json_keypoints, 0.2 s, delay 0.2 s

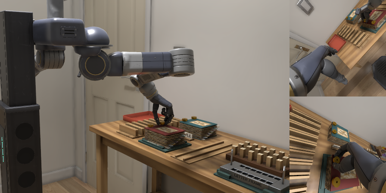R 492 -70 75, 0 1 -100, 95 -32 0, 18, tips 15 30 124, 24 63 125, 6 64 125, -10 43 56, -22 42 51. L 307 276 258, -12 0 -99, -96 24 12, 96, tips 15 12 123, 21 -106 124, 4 -106 125, -13 -107 122, -28 -104 102. Base. Camera -396 -1170 443, 57 80 -18, 81 -58 2
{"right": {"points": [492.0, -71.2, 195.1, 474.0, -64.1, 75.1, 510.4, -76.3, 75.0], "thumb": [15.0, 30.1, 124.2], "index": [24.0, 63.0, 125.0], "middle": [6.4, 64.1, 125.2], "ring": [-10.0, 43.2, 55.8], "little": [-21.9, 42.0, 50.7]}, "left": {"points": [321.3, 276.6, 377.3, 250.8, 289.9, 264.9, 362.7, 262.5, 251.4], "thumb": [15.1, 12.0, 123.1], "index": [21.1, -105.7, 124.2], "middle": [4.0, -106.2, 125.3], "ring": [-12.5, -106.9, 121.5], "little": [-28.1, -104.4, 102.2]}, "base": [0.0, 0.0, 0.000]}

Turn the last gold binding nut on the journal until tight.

{"right": {"points": [491.5, -69.3, 195.5, 481.9, -63.1, 75.5, 501.3, -77.1, 75.5], "thumb": [16.2, 43.9, 120.3], "index": [22.5, 55.9, 122.8], "middle": [5.7, 57.3, 122.7], "ring": [-10.2, 43.4, 55.7], "little": [-21.6, 42.0, 50.6]}, "left": {"points": [321.5, 277.0, 377.7, 250.9, 290.2, 265.4, 362.8, 262.9, 251.8]}, "base": [-0.2, 0.1, 0.000]}
